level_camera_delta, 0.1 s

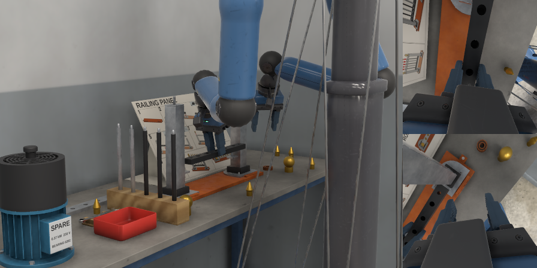R 200 301 1907, -6 93 37, 99 0 16, 56. L 44 362 1821, 16 97 20, 81 -1 -59, 28. Base. Camera 483, 0 17 99, 100 1 0

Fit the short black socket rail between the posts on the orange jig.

R500500500 L485500510500500500472 B500500500
